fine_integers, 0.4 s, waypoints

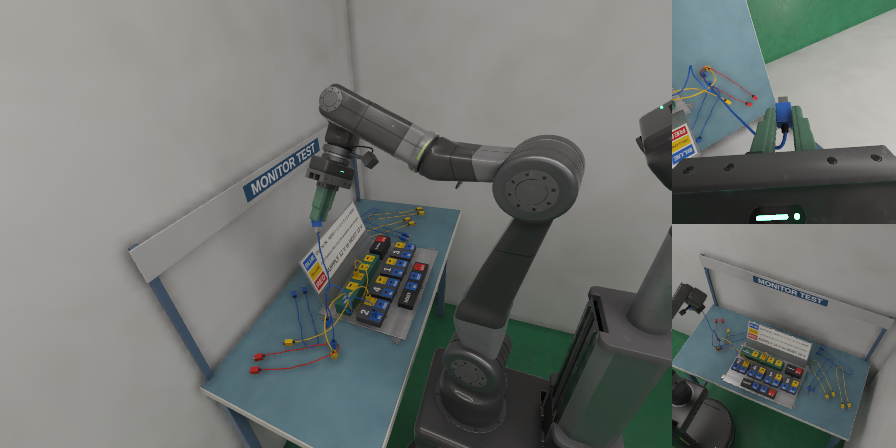R 413 0 574, 20 51 -83, 12 83 54, 17. Base. Camera 67 501 920, 44 -73 -52, -89 -45 -13
41250,37,57438,2562,28551,8292,1681,0,0,0

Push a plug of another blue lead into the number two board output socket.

41288,31,57415,2611,28627,8338,0,7,37,-5
